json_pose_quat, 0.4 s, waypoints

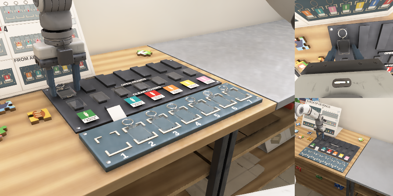R 640 247 14, -1 0 -100, 36 -93 0, 51. Camera 0 197 317, 85 -23 -47, -24 -97 2
{"arm": {"position": [0.640, 0.247, 0.014], "rotation": [0.000, -0.983, -0.185, 0.003], "gripper": 0.051}}

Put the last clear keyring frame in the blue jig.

{"arm": {"position": [0.640, 0.247, 0.013], "gripper": 0.037}}
